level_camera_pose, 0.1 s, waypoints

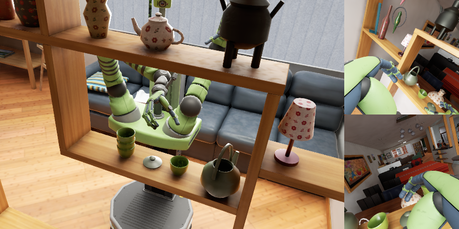R 18 607 951, 44 53 -72, -74 -25 -63, 96, tips 15 -15 143, 23 97 144, 6 96 144. L 223 387 1241, -63 58 -52, -62 4 79, 118, tips 15 27 141, 23 -110 144, 6 -110 144. Camera 721, 3 51 86, 100 -6 0
R504652488544553428426475437096t500500500i500500500m500500500 L556597560437558448438504579118t500500500i500500500m500500500

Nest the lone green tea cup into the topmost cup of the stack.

R511662473533558425412490454097
